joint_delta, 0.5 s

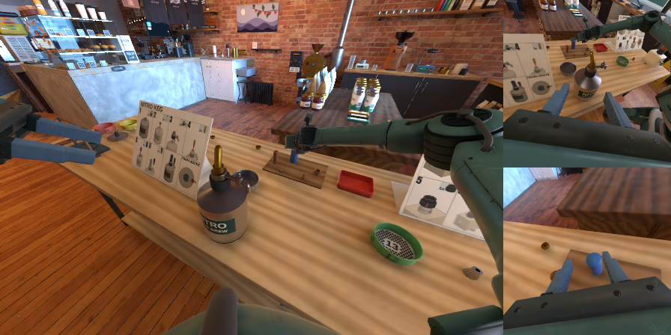R joints 100 34 -122 73 -134 40 82, 725 -287 109, 80 -15 -59, -18 -98 1, 56. L joints 102 85 -75 119 -45 62 -32, 390 219 335, 31 -79 -52, -93 -37 0, 64. Torso joints 380. Base. Head -8 37. Camera 115 -12 472, 79 -11 -60, -14 -99 0

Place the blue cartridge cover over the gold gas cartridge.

R501520507517500505489500 L500500500500499500501500 B500500500
